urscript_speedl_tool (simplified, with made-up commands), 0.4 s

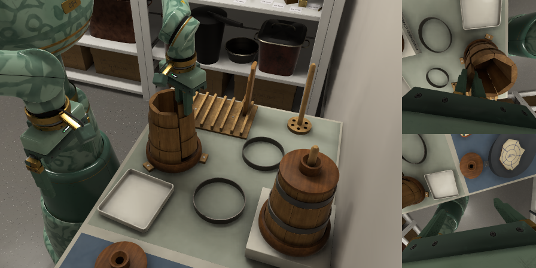R -249 543 482, -1 100 0, -38 0 -93, 110. L -42 613 739, 3 100 -3, -72 4 69, 11. Base. Camera 796, 0 69 72, 100 0 0

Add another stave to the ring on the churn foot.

right: speedl(in_tool([0.000, 0.000, 0.000, 0.00, 0.00, 0.00]), a=5)
right: rq_move(0)
left: speedl(in_tool([0.009, 0.002, 0.055, 0.00, 0.00, -0.01]), a=5)
left: rq_move(254)
set_base([0.000, 0.000, 0.000])
